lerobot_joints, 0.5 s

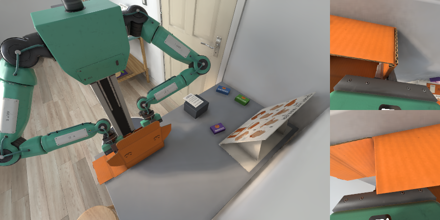R joints 29 40 -82 121 -8 -80 86, 440 -135 804, 66 0 -75, 1 100 1, 3. L joints 55 33 -109 120 9 -83 103, 436 91 815, 59 -2 -81, 4 100 0, 9. Torso joints 728. Base. Camera 848 -106 1557, -56 35 -75, 58 81 -5
{"right_j1.pos": 28.7, "right_j2.pos": 40.3, "right_j3.pos": -82.4, "right_j4.pos": 120.7, "right_j5.pos": -7.9, "right_j6.pos": -79.7, "right_j7.pos": 86.4, "right_grip.pos": 2, "left_j1.pos": 55.3, "left_j2.pos": 32.6, "left_j3.pos": -108.6, "left_j4.pos": 120.4, "left_j5.pos": 8.5, "left_j6.pos": -82.9, "left_j7.pos": 103.2, "left_grip.pos": 8, "t1.pos": 727.6, "forward.pos": 0.0, "left.pos": 0.0, "turn_left.pos": 0.0}

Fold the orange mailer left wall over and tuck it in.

{"right_j1.pos": 28.3, "right_j2.pos": 40.4, "right_j3.pos": -82.8, "right_j4.pos": 119.7, "right_j5.pos": -9.5, "right_j6.pos": -78.6, "right_j7.pos": 87.0, "right_grip.pos": 0, "left_j1.pos": 54.4, "left_j2.pos": 32.6, "left_j3.pos": -108.9, "left_j4.pos": 118.6, "left_j5.pos": 7.6, "left_j6.pos": -80.7, "left_j7.pos": 103.1, "left_grip.pos": 6, "t1.pos": 726.8, "forward.pos": 0.1, "left.pos": 0.0, "turn_left.pos": 0.0}
